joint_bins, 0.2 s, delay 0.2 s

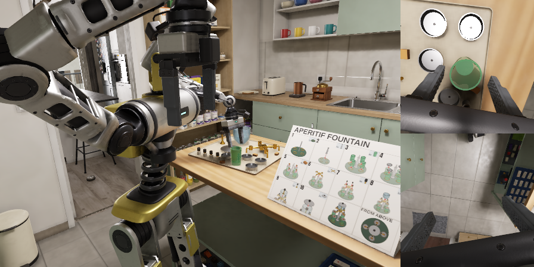R joints 159 54 -121 98 -48 113 -138, 330 -290 462, 0 0 -100, 0 100 0, 110. L joints 74 145 -101 123 -79 59 -51, 100 514 117, 19 -9 -98, -39 -92 1, 72. Torso joints 482. Base. Camera 553 -680 555, -46 84 -29, 88 47 -5

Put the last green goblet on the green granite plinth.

128 128 128 127 128 128 128 255 122 123 119 127 123 113 131 168 127 128 128 128
